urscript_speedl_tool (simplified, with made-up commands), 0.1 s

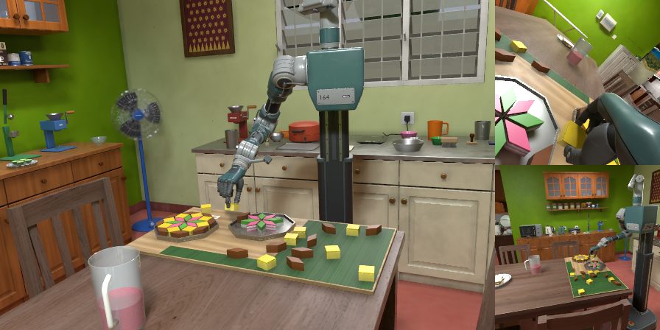R -85 463 1415, -14 96 -25, -48 -28 -83, 19, tips 15 22 124, 15 68 125, 7 43 71, -10 40 63, -21 40 57. Base. Camera 1302, -1 22 97, 100 6 0

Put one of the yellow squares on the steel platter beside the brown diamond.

speedl(in_tool([0.133, -0.169, -0.049, -0.19, 0.05, -0.13]), a=5)
rq_move(244)
set_thumb([0.000, 0.000, 0.000])
set_index([0.000, 0.000, 0.000])
set_middle([0.000, 0.000, 0.000])
set_ring([0.000, 0.000, 0.000])
set_little([0.000, 0.000, 0.000])
set_base([0.000, 0.000, 0.00])
